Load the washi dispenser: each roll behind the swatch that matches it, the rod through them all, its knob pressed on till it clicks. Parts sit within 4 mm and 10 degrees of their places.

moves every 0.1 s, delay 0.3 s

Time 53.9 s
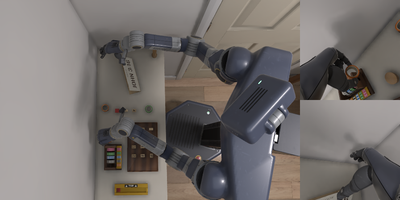C581 R451798354491597476406500534096t515488623i521606624m504606625r487607622l472604602e551781367 L444822251501593462600498498022t516479624i515429625m507455563r490458556l478458551e533798231

L503508464481498501500t501490498i501511498
L502511475483499501500t501491498i501510498
L502508487490500501500t501489498i501511498
L501503496t501493499i501507499
L501500499499500500500t500495500i500504500m500501502r500500501l500500501
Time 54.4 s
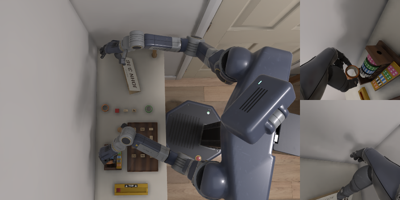C581 R451798354491597476406500534096t515488623i521606624m504606625r487607622l472604602e551781367 L446823225502574432600499502023t516479624i515429625m507455563r489457556l478458551e539800226

Li501505499m500501503r500501502l501501502
L501500500m500501503
L501506499t500495499r500501502
L501512498
L501513498
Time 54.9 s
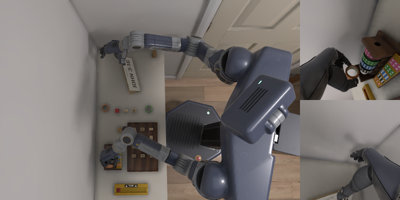C581 R451798354491597476406500534096t515488623i521606624m504606625r487607622l472604602e551781367 L446825221502567425600500502023t516479625i515428626m507455564r490457557l478459552e541800225

L501511498
L501511498
L501511498
L501510498
L501508499t500496500i500504500m500500501l500500501
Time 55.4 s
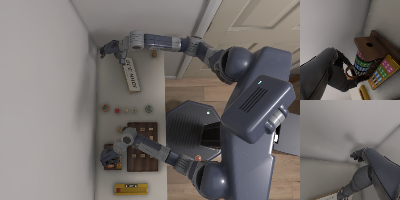C581 R451798354491597476406500534096t515488623i521606624m504606625r487607622l472604602e551781367 L446830221502567426600500502023t516480624i515428625m507456566r490458559l479459553e541800224

L500505500t500499500i500501500l500500501
L500502500t500501500i500499500m500500499l500500499
Lt500502500i500498500m500500499l500500499
Lt500503500i500497500
Lt500504500i500496500
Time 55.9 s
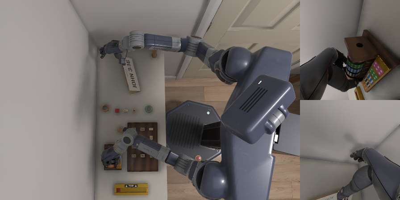C581 R451798354491597476406500534096t515488623i521606624m504606625r487607622l472604602e551781367 L446835220502567425600500502023t516480625i515428625m507456566r490458559l478460554e542800224

Lt499507500i500492500m500501504r500500502l501501502
Lm500500506l501502503
Lm500500506l501501505
Li500498500m500500505r500500502
R502498500501500501500 L501497499t499494500i500504500r500501505l500500504
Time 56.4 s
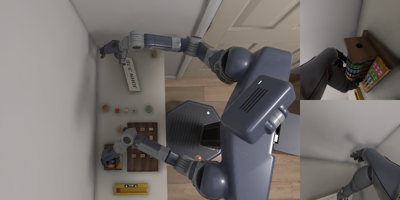C581 R451798354491597476406500534096t515488623i521606624m504606625r487607622l472604602e551781367 L446836220502567426600500502030t516484625i515424625m507456566r490458559l478460553e542800224

R505491501503500506500 L501486499i500505500
R510482503505501513500 L503474500502500500500t500495500i500505500
R514474506506501516500 L513473503507501498500i500503500
R517470508506501516500 L524478506511503496500t501493499i501508499m500500498r500500498l501499498
R520467511506501515500 L528485515515504495500t500499500i500501500m500500501r500500501l501500500
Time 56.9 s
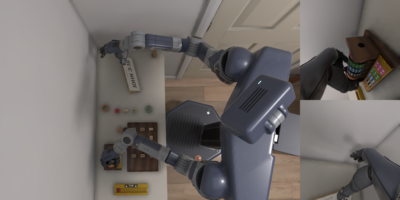C581 R451797355489597477406498534096t515488623i521606624m504606625r487607622l472604602e553783366 L446835220502567425600500502033t515486625i515420625m507456574r490459564l479461559e542800224

R521468513505501514500e523509493 L528491526517504494500r500500501
R519474512504501511500e520507494 L527494534517504494500i500496500l500500501
R516482510503500508500e515505495 L526496539517504493500
R510491506 L525498543517504493500i500499500
L524498545517504494500
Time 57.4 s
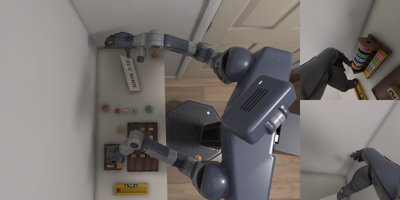C581 R459780361459590488413465534096t515488623i521606624m504606625r487607622l472604602e567790361 L457823228503582442600493496025t515481625i515426625m507457574r490460566l479461560e548801222

R500499499500500500500 L523499546517504494500
L522500546517503494500
L521500547517503494500
L520500547517504494500
L519501547516504494500
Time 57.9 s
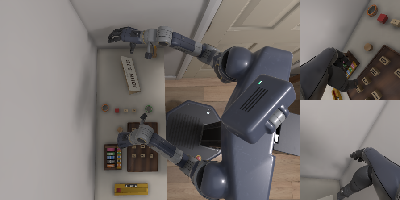C581 R463775364453588491416458533096t515488623i521606624m504606625r487607622l472604602e571791360 L471822253509595470598485484027t515482625i515424625m507456575r490460566l479461560e549801222

L519502547516504495500
L518502548516504495500
L517502548517504495500
L516502548517504495500
L516503548516504495500
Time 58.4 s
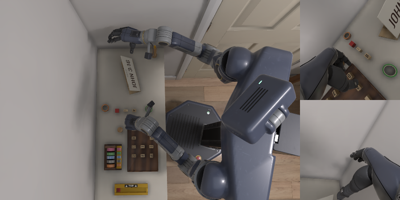C581 R463775364453588491416458533096t515488623i521606624m504606625r487607622l472604602e571791360 L482823281519598499594482472027t515482625i515424625m507456575r490460566l479461560e547801223

L515503548516504495500
L515504549516504495500
L514504549516504495500
L513504549517504495500
L511505549517503495500
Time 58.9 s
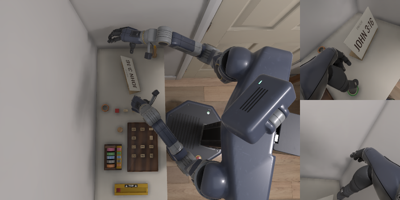C581 R463775364453588491416458533096t515488623i521606624m504606625r487607622l472604602e571791360 L491825309529592526590483459027t515482625i515424625m507456575r490460566l479461560e544801226

L510505550517503495500
L509505550517504495500
L508506550518504495500
L505506548518504495500
L501506544517504495500
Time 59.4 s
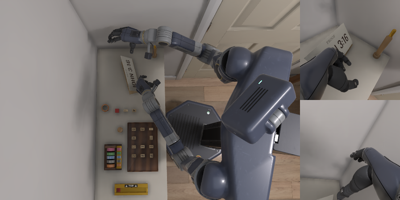C581 R463775364453588491416458533096t515488623i521606624m504606625r487607622l472604602e571791360 L498827338541577549585488448027t515482625i515424625m507456575r490460566l479461560e539799232

L494506537515503495500e487486531
L490506529513502496500e494485535
L494504517509501498500e499488525
L498501505504500500500
R502499498
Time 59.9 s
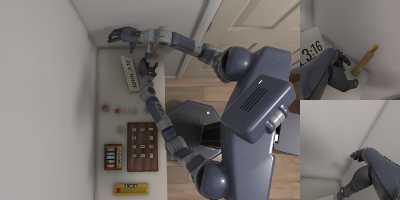C581 R463776364453588491416458533096t515488623i521606624m504606625r487607622l472604602e571791360 L499829365553554566579496439027t515482625i515424625m507456575r490460566l479461560e530793246

hold
hold
hold
L506502506
L511504513
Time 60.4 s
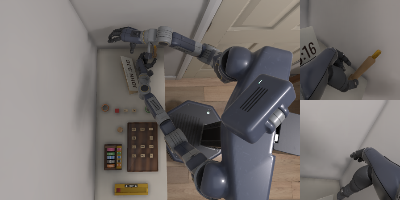C581 R463775364453588491416458533096t515488623i521606624m504606625r487607622l472604602e571791360 L498830369555547569578500438027t515482625i515424625m507456575r490460566l479461560e530790253

L512504513
L510504510t500495500i500504500
L506502505t500487500i500512500
L502500501t500487500i500512500
Lt500492500i500509500
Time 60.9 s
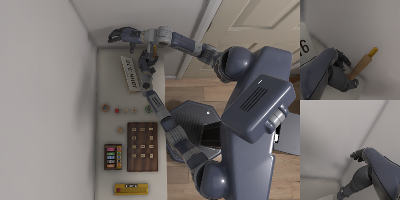C581 R463775364453588491416458533096t515488623i521606624m504606625r487607622l472604602e571791360 L501832374555547569579500438027t515482625i515424625m507456575r490460566l479461560e530788257

Lt500495499i500505499m500500499r500500499l500500499
Lt500491497i501508497m500500497r500500497l500500497
Lt501488496i502511497l501500497
Lm500500497r500500497
Lm500500497r500500497l501499497
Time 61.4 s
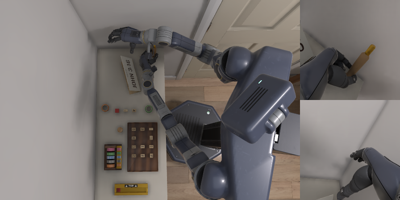C581 R463775364453588491416458533096t515488623i521606624m504606625r487607622l472604602e571791360 L502833376555547569579500438010t515470625i515435626m507456575r490460566l479461560e531787259

L501498498m500500497
Lt501491498m500500497r500500497
Lm500500497r500499497l500500498
hold
Lm500500497r500499497l500499498
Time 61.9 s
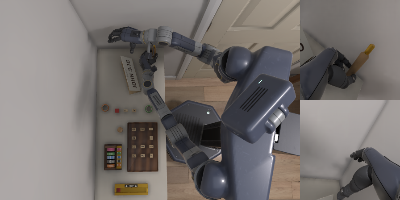C581 R463775364453588491416458533096t515488623i521606624m504606625r487607622l472604602e571791360 L502833376555547569579500438007t515468624i516436625m507456570r490460561l479460555e531788258

hold
L501495498499499500500t502490497m500500497r500499498l500499498
L501488498496498501500
L501486497492497503500
L500488494490497504500i501510497m500499499r499499499
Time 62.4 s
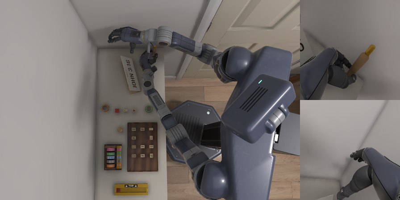C581 R463775364453588491416458533096t515488623i521606624m504606625r487607622l472604602e571791360 L502833376555547569579500438007t515469624i516437625m507456565r490459557l478459552e531788258

L500491493489496504500e496502494
L499492489487495504500
L497492484484494505500
L494491478483493506500
L493491473484494506500
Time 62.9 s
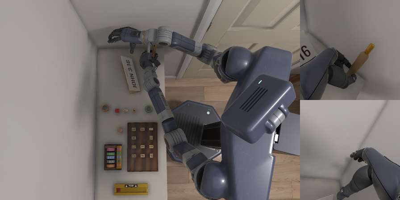C581 R463775364453588491416458533096t515488623i521606624m504606625r487607622l472604602e571791360 L502827373547562563582494443008t515468624i515437625m507455563r490457556l478459551e529790253

L492492467484494505500
L491492461483494505500
L490492456483494505500
L488492453483495505500
L487494451484495505500
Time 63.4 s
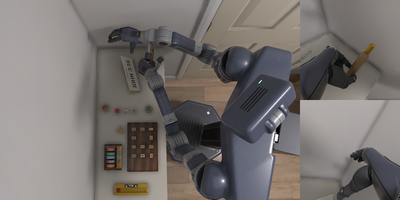C581 R463775364453588491416458533096t515488623i521606624m504606625r487607622l472604602e571791360 L498824358533583546589488457008t516468624i515437625m507455563r489457556l478459551e531792250

L488495450485496505500
L488495449487496504500
L487495449488496503500
L487496449488497503500
L487497449488497503500
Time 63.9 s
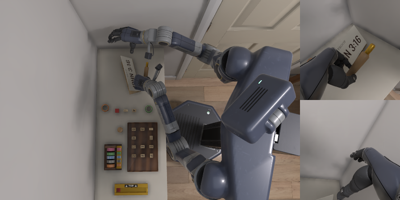C581 R463775364453588491416458533096t515488623i521606624m504606625r487607622l472604602e571791360 L491820332521595523594486470008t516468624i515437625m507455563r489457556l478459551e533795244

L487498448489497503500
L487498448490498503500
L487498449490498502500
L487498449490497502500
L487498449491497503500
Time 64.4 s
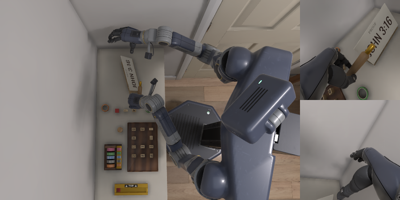C581 R463775364453588491416458533096t515488623i521606624m504606625r487607622l472604602e571791360 L483819303513599504597488480008t516468624i515437625m507455563r489457556l478459551e536798235

L487499449492497503500
L486499449492497502500
L486499450492498502500
L486499450492498503500
L487500450493498503500
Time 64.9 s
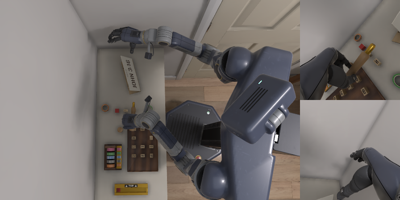C581 R463775364453588491416458533096t515488623i521606624m504606625r487607622l472604602e571791360 L475818275509599489599490487008t516468624i515437625m507455563r489457556l478459551e543800226

L487500449493498502500
L486501449493497502500
L486501450494497503500t500491498i502511497
L486502450494498503500
L486502450494498502500
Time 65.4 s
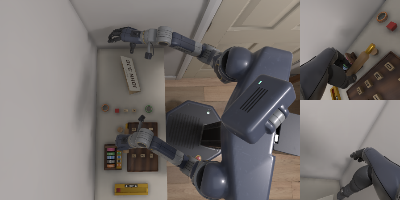C581 R463775364453588491416458533096t515488623i521606624m504606625r487607622l472604602e571791360 L468818250506597477599492492008t516468624i515437625m507455563r489457556l478459551e549801222

L486503450494498502500
L486504450494498502500
L486505450494498502500
L485506450495498502500
L485508451495498503500
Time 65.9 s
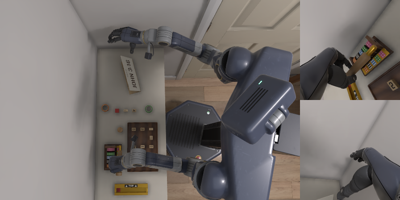C581 R463775364453588491416458533096t515488623i521606624m504606625r487607622l472604602e571791360 L459819219504594465600495498008t515469624i516437625m507455563r489457556l478459551e552801221

L485512453495499503500
L486517455495499502500
L489521468496499502500
L493524484497499501500t501489497i501510497
L496516495
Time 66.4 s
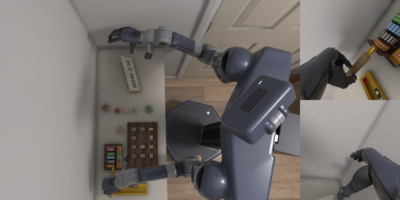C581 R463775364453588491416458533096t515488623i521606624m504606625r487607622l472604602e571791360 L451824194502590457600498501008t515469624i516437625m507455563r489457556l478459551e549801222

L499505500499500501500
hold
hold
hold
hold
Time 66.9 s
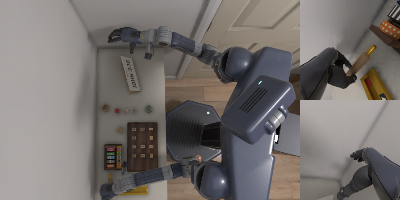C581 R463775364453588491416458533096t515488623i521606624m504606625r487607622l472604602e571791360 L447833185501588453600500503008t515469624i515437625m507455563r489457556l478459551e547801222

L501500500
L501501501
hold
hold
hold
L500502504502500500500
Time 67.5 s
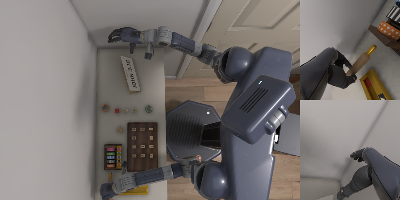C581 R463775364453588491416458533096t515488623i521606624m504606625r487607622l472604602e571791360 L447833185501588453600500502008t515469624i515437625m507455563r489457556l478459551e547801222

L500504508503500500500
L500504511503500500500
L500503512
L500501513
L501500514
L501499514
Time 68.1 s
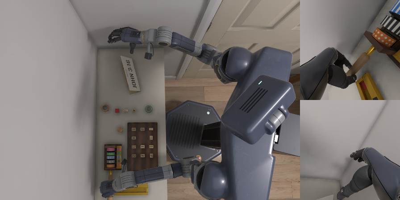C581 R463775364453588491416458533096t515488623i521606624m504606625r487607622l472604602e571791360 L447835189501590456600500502008t515469624i515437625m507455563r489457556l478459551e548801222

L501499514
L500499515
L500499516
L500499518
L500499519
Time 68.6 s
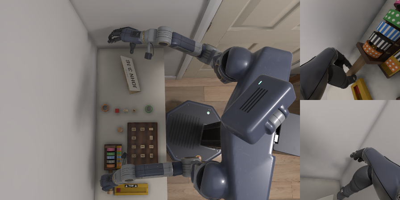C581 R463775364453588491416458533096t515488623i521606624m504606625r487607622l472604602e571791360 L447835197501590456600500502008t515469624i515437625m507455563r489457556l478459551e548801222

L501500518
L501500516t501492498i501507498
L501500510t500497499i500502499
Lt500501500i500499500
L501499500t500502500i500498500
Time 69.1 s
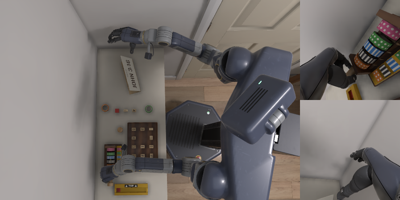C581 R463775364453588491416458533096t515488623i521606624m504606625r487607622l472604602e571791360 L446835206501590456600500503008t515469624i515437625m507455563r489457556l478459551e548801222

Lt500503500i500497500
Lt500504500i500496500
Lt500512500i500489500m500501505r500500503l500500503
Lt500513500i500488500m500502507r500501504l500501503
L501499496505500500500m499502508r501502507l501502506
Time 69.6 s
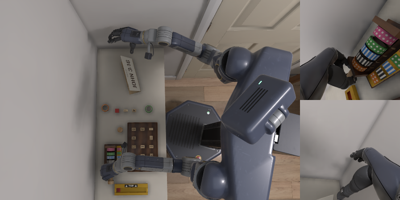C581 R463775364453588491416458533096t515488623i521606624m504606625r487607622l472604602e571791360 L446835209501590456600500503012t515472624i515434625m507455563r489457556l478459551e548801222

L501498491513500500500m499500506r500501504l501501503
L501497488517500501500r500499503l500500503
L501496487518500501500m500499502r500500502l500500502
L501497487519500500500r500500502
L501498487519500500500m500500501
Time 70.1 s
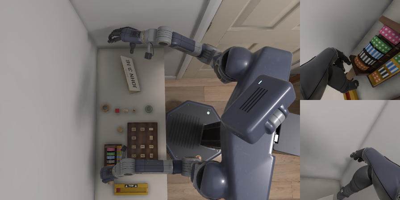C581 R463775364453588491416458533096t515488623i521606624m504606625r487607622l472604602e571791360 L446835207501595468600499502031t515485624i515421625m506457572r490459562l478460556e548801222

L501499488518500501500r500500501l501500501
L501500488518500501500r500501501
L501502488519500500500
L501502488519499500500r500501501
L501503488518499500500
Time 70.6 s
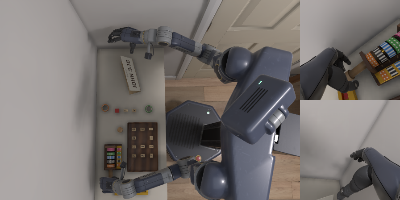C581 R463775364453588491416458533096t515488623i521606624m504606625r487607622l472604602e571791360 L447834202500600502600500502032t515486624i515421625m506457574r490459565l479461559e545801222

L501503488517500500500
L501502492513500501500
hold
L501500499
hold
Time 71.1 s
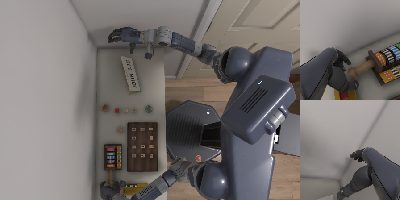C581 R463775364453588491416458533096t515488623i521606624m504606625r487607622l472604602e571791360 L447835196499594535600500503032t515486624i515421625m506457574r490460566l479460559e536800220

hold
L501501500
L501504500t500499500i500501500
L501504500t500491500i500509500
L501502500t500488500i500512500
Lt500488500i500512500
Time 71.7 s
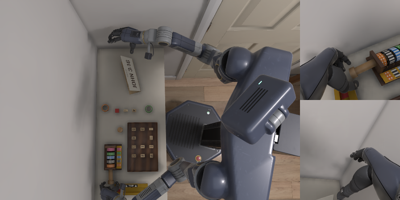C581 R463775364453588491416458533096t515488623i521606624m504606625r487607622l472604602e571791360 L447836196499593537600500503032t515486624i515421625m506457574r490460566l479460559e535799219

Lt500497499i500503499
Lt501491498i501509498m500500498r500500498l500500499
Lt501485496i502515496m500500497r500500497l500500497
Lt501483495i502517495m500500497
L500498502497500500500t501482495i502517495m500500497r500500497
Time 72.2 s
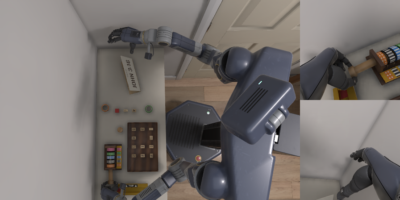C581 R463775364453588491416458533096t515488623i521606624m504606625r487607622l472604602e571791360 L447837196499593537600500503016t515475625i515431626m506457574r490460566l479460559e536799219

L500495505493500500500m500500497r500500497l501499498
L501494508492500500500i503517495m500500497l501499498
L501494510494500500500t502482495m500500497r500500497l501499498
L501496511496500500500m500500497l500500498
L501498511m500500497r500499497l500500498
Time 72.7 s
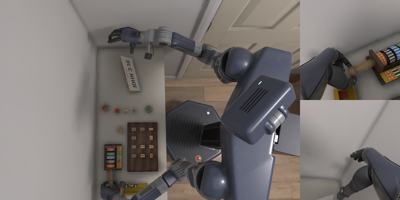C581 R463775364453588491416458533096t515488623i521606624m504606625r487607622l472604602e571791360 L446836197499595532600500503014t515474624i515433625m506456569r490460562l479460556e537800220

L500500510
L500500509m500499498l500499498
L501500507
Lm500499498r500499499
L501500501
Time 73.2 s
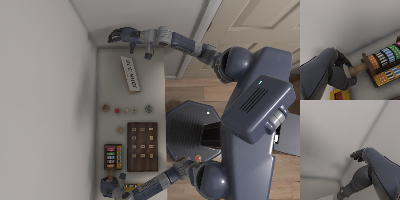C581 R463775364453588491416458533096t515488623i521606624m504606625r487607622l472604602e571791360 L446835203499597526600500503014t515474624i516433625m506456565r490459558l479459553e541800221

hold
Lr499499499
L501500500502499500500
L501501501504498500500
L501501502504499500500
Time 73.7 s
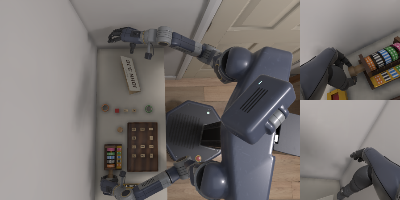C581 R463775364453588491416458533096t515488623i521606624m504606625r487607622l472604602e571791360 L446835205499597526600500503015t515474624i516433625m506455563r490458557l478458551e542800221

L500500503
L501499502500499500500
L504499502499497500500
L502499502499499501500t503483495r500499500
L498499501499504501500
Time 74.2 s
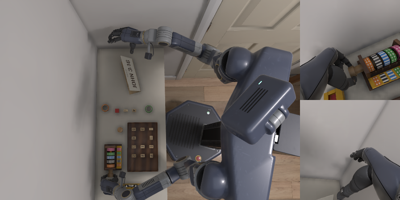C581 R463775364453588491416458533096t515488623i521606624m504606625r487607622l472604602e571791360 L446836206499595531600500505015t514474624i516433625m506455563r490458556l478458551e541800221

L499498501499503500500
L504498502499497499500
L503498502499497500500
L498498502499502500500
L498497502499503500500
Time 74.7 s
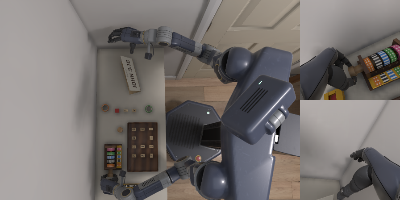C581 R463775364453588491416458533096t515488623i521606624m504606625r487607622l472604602e571791360 L446835206499596529600500504015t515474624i516433625m506455563r490457556l478458551e542801222

L502498502498499500500
L503499502500497500500
L502501502502499501500
L500501502502501501500
hold
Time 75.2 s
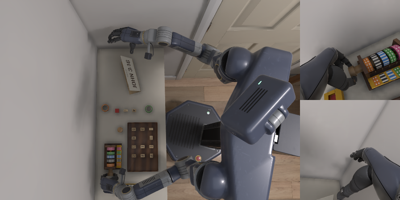C581 R463775364453588491416458533096t515488623i521606624m504606625r487607622l472604602e571791360 L446835207499596526600500506015t515474624i516433625m506455563r490457556l478458551e543801222

L501500499501500500500
L501500499
hold
Rm500498500
Ri498500500m500481499r500489501l500498501
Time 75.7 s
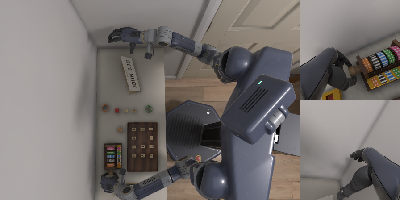C581 R463775364453588491416458533096t515488623i521606624m504606625r487607622l472604602e571791360 L446835208498596529600500505015t515473624i516433625m506455563r490457556l478458551e543801222

Ri496500500m500456485r500458494l502476507 Lt504483496
Ri495500500m502445462r502437467l506446496
Rm502459456r503449447l507439468
Ri498500500m502482469r502477457l505461455
Rl501489465
Rm500499494r500500496l500501484
